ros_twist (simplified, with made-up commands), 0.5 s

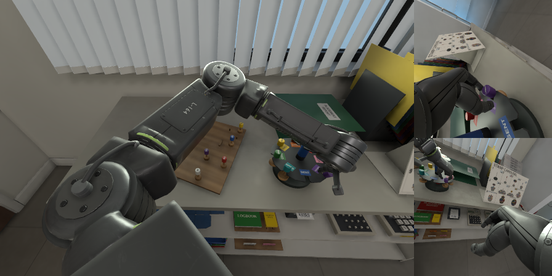R 423 -300 203, -7 26 -96, 97 25 0, 26, tips 13 13 104, 13 66 106, 5 37 62, -8 34 56, -18 33 50. L 590 51 107, 24 35 -91, -80 60 3, 11, tips 15 -22 105, 12 -54 106, 5 -37 56, -8 -34 50, -18 -34 46. Base. Head 49 45. Camera 107 60 554, 46 54 -70, 76 -65 0

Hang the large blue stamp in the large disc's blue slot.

right_twist: {linear: {x: 0.000, y: 0.000, z: 0.000}, angular: {x: 0.00, y: 0.00, z: 0.00}}
right_gripper: {position: 0.025}
right_thumb: {thumb_x: 0.000, thumb_y: 0.000, thumb_z: 0.000}
right_index: {index_x: 0.000, index_y: 0.000, index_z: 0.000}
right_middle: {middle_x: 0.000, middle_y: 0.000, middle_z: 0.000}
right_ring: {ring_x: 0.000, ring_y: 0.000, ring_z: 0.000}
right_little: {little_x: 0.000, little_y: 0.000, little_z: 0.000}
left_twist: {linear: {x: -0.068, y: -0.044, z: 0.088}, angular: {x: -0.01, y: -0.01, z: -0.02}}
left_gripper: {position: 0.028}
left_thumb: {thumb_x: -0.004, thumb_y: 0.017, thumb_z: 0.000}
left_index: {index_x: 0.000, index_y: -0.021, index_z: -0.002}
left_middle: {middle_x: 0.000, middle_y: -0.001, middle_z: 0.009}
left_ring: {ring_x: 0.000, ring_y: 0.000, ring_z: 0.007}
left_little: {little_x: 0.000, little_y: 0.000, little_z: 0.002}
cmd_vel: {linear: {x: 0.000, y: 0.000}, angular: {z: 0.000}}
head: {pan: 0.00, tilt: 0.00}
